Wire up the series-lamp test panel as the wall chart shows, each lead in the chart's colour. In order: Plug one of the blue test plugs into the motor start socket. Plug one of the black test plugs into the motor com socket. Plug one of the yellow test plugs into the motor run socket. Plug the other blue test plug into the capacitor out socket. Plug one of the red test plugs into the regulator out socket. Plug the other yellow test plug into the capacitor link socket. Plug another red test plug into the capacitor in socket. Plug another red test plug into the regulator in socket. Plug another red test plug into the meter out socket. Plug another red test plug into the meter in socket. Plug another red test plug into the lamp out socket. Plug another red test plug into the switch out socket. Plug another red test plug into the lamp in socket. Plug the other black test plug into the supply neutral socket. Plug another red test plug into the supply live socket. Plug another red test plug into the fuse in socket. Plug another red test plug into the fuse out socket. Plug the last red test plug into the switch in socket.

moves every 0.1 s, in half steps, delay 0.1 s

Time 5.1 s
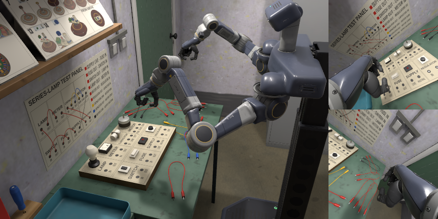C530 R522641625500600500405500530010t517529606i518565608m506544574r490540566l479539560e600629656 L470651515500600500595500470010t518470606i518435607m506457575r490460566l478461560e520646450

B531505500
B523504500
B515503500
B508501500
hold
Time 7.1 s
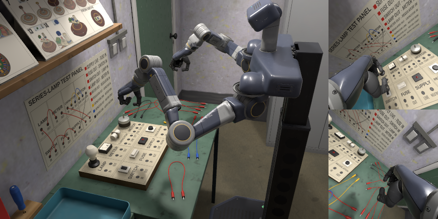C530 R515650596500600500403500522010t517529606i518565608m506544574r490540566l479539560e574628653 L457650517500600500595500470010t518470606i518435607m506457575r490460566l478461560e508646452

R526546385498492499500e431464456
R527548388498492499500e431458447
R528550391500492500500e420474434
R525554392500492500500e413494421
R523556393498494499500e415506411
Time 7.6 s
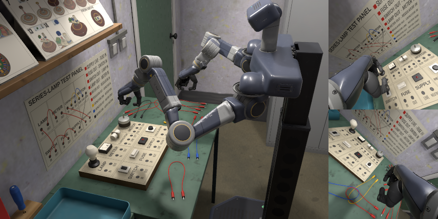C530 R521664565500600501401500515010t517529606i518565608m506544574r490540566l479539560e553620636 L457650517500600500595500470010t518470606i518435607m506457575r490460566l478461560e508646452

R524560395498494499500e422514403
R524564400499494502500e432520400
R523568402499492502500e443528398
R525576404498492499500e455538394
R522584410498494499500e466546401
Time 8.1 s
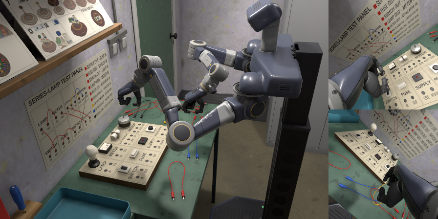C530 R527682537500600500400500509010t517529606i518565608m506544574r490540566l479539560e535627607 L457651517500600500595500470010t518470606i518435607m506457575r490460566l478461560e508646452

R521594420e476554409
R518598432499496502500e486558420 Le500496500
R514592454e495550440
R508580473
R505558487
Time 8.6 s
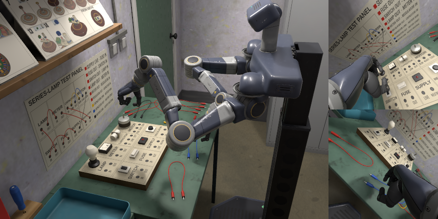C530 R531707518500600501400500505010t517529606i518565608m506544574r490540566l479539560e531641587 L457651517500600500595500470010t518470606i518435607m506457575r490460566l478461560e508646452

R503536497
R504516501
R502504501
hold
hold
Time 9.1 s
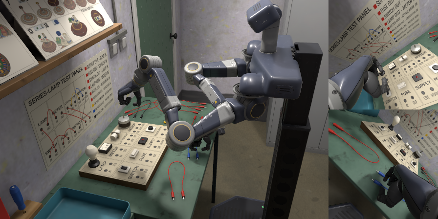C530 R531715517500600500400500505010t517529606i518565608m506544574r490540566l479539560e531644586 L457650517500600500595500470010t518470606i518435607m506457575r490460566l478461560e508646452

hold
hold
R503498503
hold
R501498503
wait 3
R497514501500502500500
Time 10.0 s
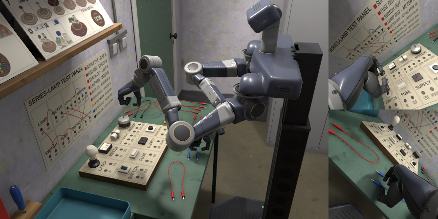C530 R531714518500600500400500505010t517529606i518565608m506544574r490540566l479539560e531644587 L457651517500600500595500470010t518470606i518435607m506457575r490460566l478461560e508646452

R494530500500504500500
R496532500
R500526500
R502520501
R504514501
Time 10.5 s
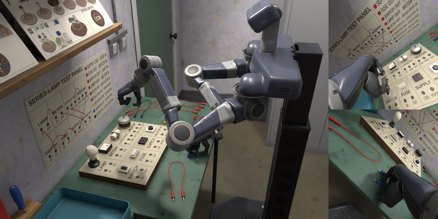C530 R530721517500600500400500507010t517529606i518565608m506544574r490540566l479539560e532649586 L457651517500600500595500470010t518470606i518435607m506457575r490460566l478461560e508646452

hold
hold
hold
Rt500505500i500495500
hold
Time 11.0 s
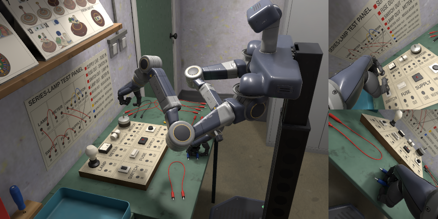C530 R530722517500600500400500507009t517529606i518564608m506544574r490540566l479539560e532649586 L457650517500600500595500470010t518470606i518435607m506457575r490460566l478461560e508646452

hold
Ri500495500
Rt500501500
Ri500500501
Rt501503498i501497498m500500499r500500499l500500499
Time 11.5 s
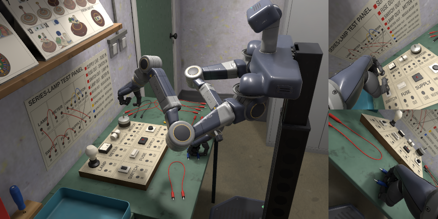C530 R530722517500600500400500507002t517534607i518558608m506544574r490540566l479539560e532649586 L457650517500600500595500470010t518470606i518435607m506457575r490460566l478461560e508646452

Rt501509495i502491495m500500497r500500497l501500497
Rt502513492i503486491
Ri502488493m500500497r500500497l501501497
Rt502514493i503487492m500500497r500500497
Rt501513494m500500497r500500497l500500498
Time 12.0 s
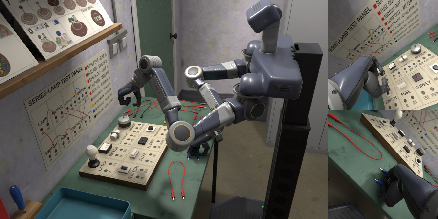C530 R530723517500600500400500507000t518536604i519557607m506544571r490540562l479540556e532649586 L457651517500600500595500470010t518470606i518435607m506457575r490460566l478461560e508646452

R501490503i502486492m500500497r500500497l500500498e497486501
R499474504m500500497l500500498
R486452509m500500497r500501497l500501498
R466432521503496499500
R449428532509488499500m500500497l500501498e499444553
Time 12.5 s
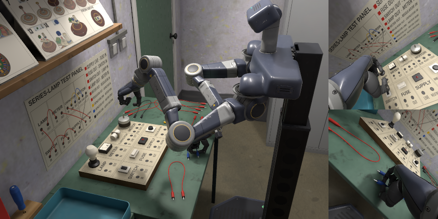C530 R527715519500600500400500507000t518536605i520557608m506544566r490541558l479540553e531643590 L457650517500600500595500470010t518470606i518435607m506457575r490460566l478461560e508646452

R440440539514476501500m500501498r500501499e502440555
R438456538519470501500e506444550
R440468537521466502500e509454542
R443476536520464504500m500501499r499501499l500501500e511462543
R443482536521462506500e512466535
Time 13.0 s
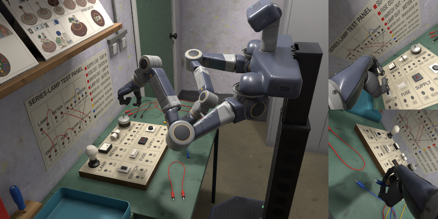C530 R511702529498599516402501482000t518536605i520557608m506545563r490542557l478541551e533629603 L457651517500600500595500470010t518470606i518435607m506457575r490460566l478461560e508646452

R441482535522462509500
R440486537522462511500
R440488539520460510500
R436490542521460512500e516480536
R434492543519460516500e516476530
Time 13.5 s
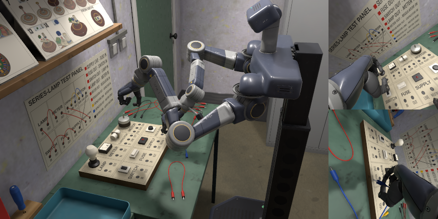C530 R493698540481593532415501447000t518536605i520557608m506545562r490542556l478542551e537622612 L457650517500600500595500470010t518470606i518435607m506457575r490460566l478461560e508646452

R435494541519458518500
R436496542517458517500
R436498542516458519500
R436500542514460520500e516496530
R439504541511460521500
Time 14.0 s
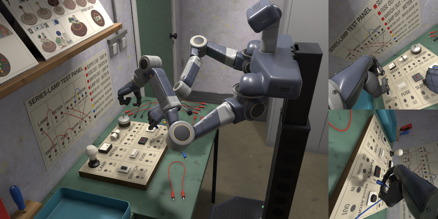C530 R473697551453581534442500419000t518536605i520557608m506545562r490542556l478542551e541619620 L457650517500600500595500470010t518470606i518435607m506457575r490460566l478461560e508646452

R442504538511460521500
R448506535508460523500
R448506533506460522500
R450510534506462522500
R453510533504466523500t502514492i502485491r500501499
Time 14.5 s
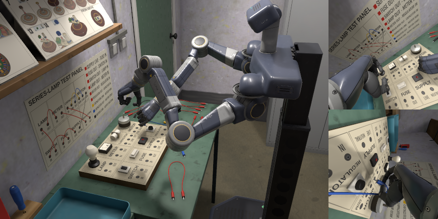C530 R456698560428567518476500403000t518536605i520557608m506545562r490542556l478542551e544624626 L457650517500600500595500470010t518470606i518435607m506457575r490460566l478461560e508646452

R458514531501470520500
R464516527500474515500
R470520523500482511500
R478520517500490506500
R489518511
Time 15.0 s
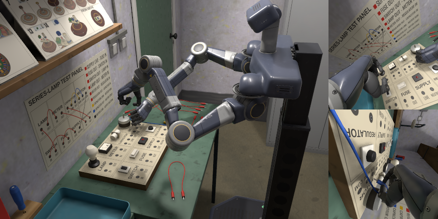C530 R445703567417555501499500400000t518536605i519556608m506545562r490543556l478542551e544634627 L457650517500600500595500470010t518470606i518435607m506457575r490460566l478461560e508646452

R496514505
hold
R502500501
hold
hold
